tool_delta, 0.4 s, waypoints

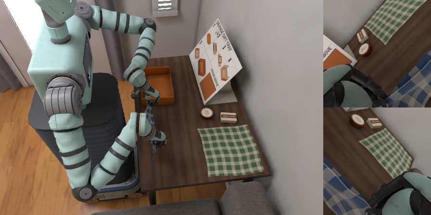R -33 918 503, -20 98 -3, 97 20 12, 0, tips 14 34 103, 19 47 105, 3 46 104. L -61 917 724, -20 98 -2, -97 -20 -12, 0, tips 15 -36 103, 18 -48 105, 4 -44 103. Base. Camera 1063, -1 79 61, 100 1 0

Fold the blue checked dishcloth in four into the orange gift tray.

R532492517510501499500t503528485i497479489m501492496 L468508517490499500500t502474485i498520491m500507496 B500500500
